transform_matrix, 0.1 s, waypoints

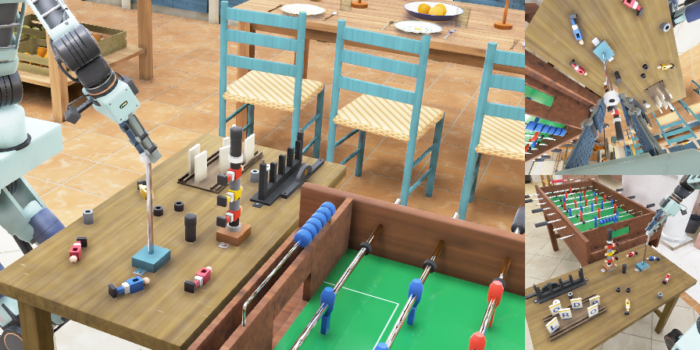R 539 -154 283, 25 45 -86, -87 49 0, 31. Base. Camera 1251 -1414 931, -30 85 -44, 93 36 4
matrix: -0.423 -0.872 0.245 0.539 -0.750 0.489 0.446 -0.154 -0.509 0.005 -0.861 0.283; gripper: 0.031
base: 0.000 0.000 0.000

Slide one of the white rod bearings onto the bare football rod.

matrix: -0.422 -0.873 0.247 0.539 -0.752 0.488 0.443 -0.154 -0.507 0.001 -0.862 0.264; gripper: 0.000
base: -0.001 0.000 0.000
